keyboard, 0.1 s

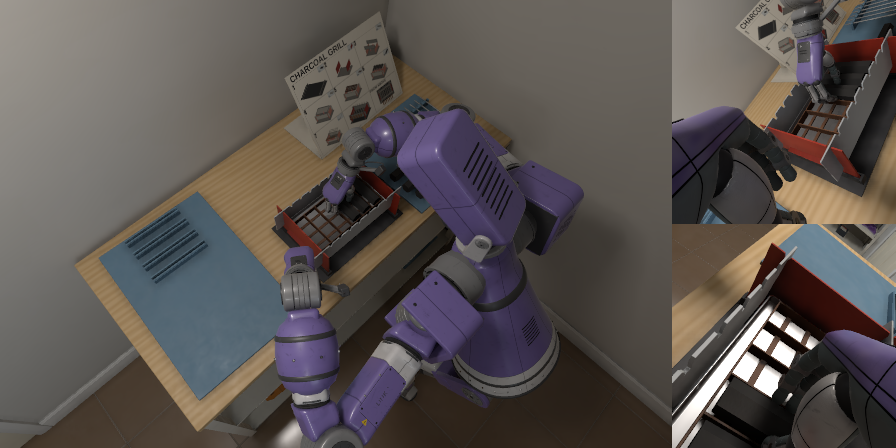R 36 1127 648, 16 98 14, -71 21 -67, 29, tips 15 25 124, 23 69 125, 6 69 125, -10 42 57. L -55 970 364, 0 100 0, 16 0 -99, 28, tips 15 -25 125, 23 -68 126, 6 -68 126, -10 -40 66. Base. Camera 1222, 1 89 46, 100 -1 0

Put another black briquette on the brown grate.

-
